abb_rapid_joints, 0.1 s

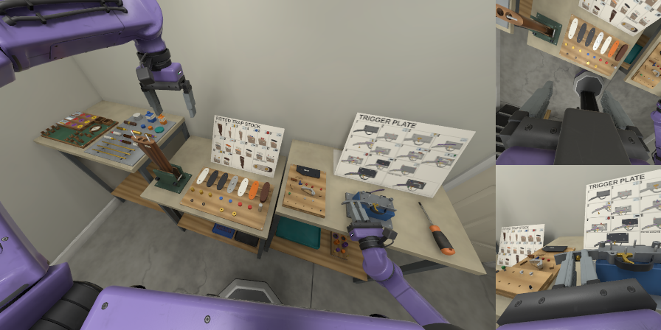R joints 132 128 6 119 87 -32 -31, 454 -373 942, 100 7 0, 7 -99 8, 14. L joints 151 25 28 76 0 -106 52, 545 263 1257, 0 0 -100, 0 -100 0, 94. Torso joints 818. Base. Camera 127 7 1530, 64 6 -77, 9 -100 0
T_ROB_R: MoveAbsJ [132.3,128.4,6.2,119.4,87.0,-32.3,-30.6], vmax, fine, tool0;
T_ROB_R: g_MoveTo 13.9;
T_ROB_L: MoveAbsJ [151.4,24.7,28.3,76.1,-0.1,-105.5,51.9], vmax, fine, tool0;
T_ROB_L: g_MoveTo 94.0;
Set_torso [818.0];
Set_base [0.0,0.0,0.0];

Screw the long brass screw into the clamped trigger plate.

T_ROB_R: MoveAbsJ [132.9,129.7,6.2,119.1,84.6,-31.4,-63.7], vmax, fine, tool0;
